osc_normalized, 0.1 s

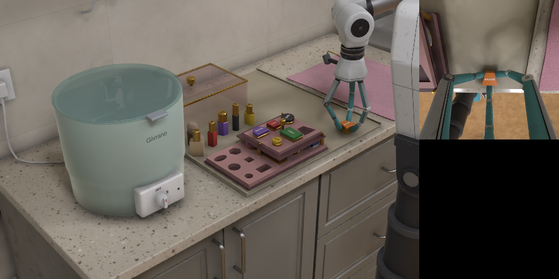R 332 -276 26, 0 0 -100, -63 -78 1, 26, tips 0 -18 199, 18 11 199, -17 10 199. Base. Camera -387 1062 879, 58 -63 -51, -75 -66 -4

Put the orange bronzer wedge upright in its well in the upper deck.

[0.003, 0.002, 0.041, 0.000, 0.000, 0.000, 0.87, 0.000, 0.000, 0.000, 0.000, 0.000, 0.000, 0.000, 0.000, 0.000, 0.000, 0.000, 0.000]
